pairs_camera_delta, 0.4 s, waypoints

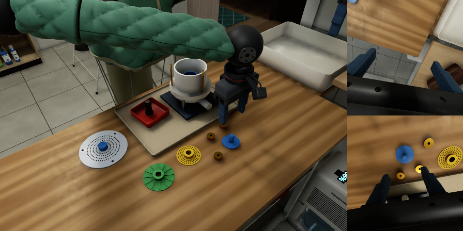R 162 -6 710, 5 72 70, -80 44 -40, 61. L 422 -230 626, 5 72 69, 74 -49 46, 110. Camera 604, -5 -73 -69

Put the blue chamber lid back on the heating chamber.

R: position x=+9 y=+48 z=+30 rotation rx=-0.3 ry=+0.2 rz=-0.2 | L: position x=+0 y=+0 z=+0
